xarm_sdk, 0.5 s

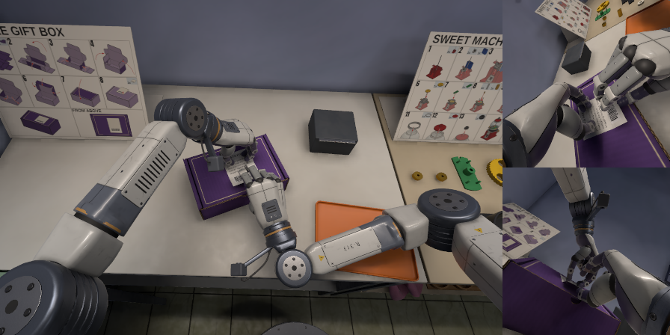R 576 28 102, 87 4 -49, 49 2 87, 24, tips 16 25 124, 23 64 126, 6 63 125, -10 41 62, -22 40 57. L 641 27 89, 1 0 -100, -17 98 -1, 24, tips 15 -26 124, 23 -66 125, 6 -65 124, -10 -41 60, -22 -41 54. Camera 314 118 631, 47 -18 -87, -31 -95 3
right.set_servo_cartesian([576.2, 28.2, 102.5, 119.5, 0.1, 92.4])
right.set_gripper_position(209)
right.move_thumb(15.7, 25.0, 124.4)
right.move_index(23.5, 64.0, 125.7)
right.move_middle(6.5, 63.3, 125.1)
right.move_ring(-9.9, 41.2, 62.3)
right.move_little(-22.0, 39.8, 56.7)
left.set_servo_cartesian([640.8, 27.3, 88.5, -179.7, 0.3, -170.0])
left.set_gripper_position(217)
left.move_thumb(14.9, -26.0, 123.5)
left.move_index(23.2, -65.8, 124.5)
left.move_middle(5.8, -65.2, 123.9)
left.move_ring(-9.7, -41.2, 60.0)
left.move_little(-21.7, -40.5, 54.1)

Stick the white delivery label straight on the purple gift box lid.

right.set_servo_cartesian([559.4, 27.8, 100.1, 119.9, 0.0, 92.6])
right.set_gripper_position(220)
right.move_thumb(14.7, 24.8, 123.8)
right.move_index(23.5, 64.6, 125.8)
right.move_middle(6.4, 63.1, 125.1)
right.move_ring(-10.0, 40.1, 65.8)
right.move_little(-21.0, 39.5, 59.1)
left.set_servo_cartesian([641.1, 28.9, 71.0, -180.0, 0.0, -170.0])
left.set_gripper_position(218)
left.move_thumb(15.2, -28.4, 123.9)
left.move_index(23.2, -67.2, 125.3)
left.move_middle(5.8, -67.7, 124.8)
left.move_ring(-9.7, -40.8, 63.2)
left.move_little(-20.6, -39.4, 56.6)
